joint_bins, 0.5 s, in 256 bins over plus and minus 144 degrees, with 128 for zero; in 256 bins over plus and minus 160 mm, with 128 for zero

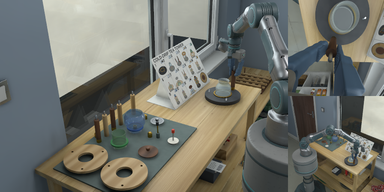R joints 51 53 69 0 57 52, 464 -538 125, 0 0 -100, 97 -22 0, 23. Torso joints 205. Base. Camera -190 1222 946, 52 -72 -46, -82 -57 -4

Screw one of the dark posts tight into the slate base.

129 128 128 128 128 184 36 128 128 128 128
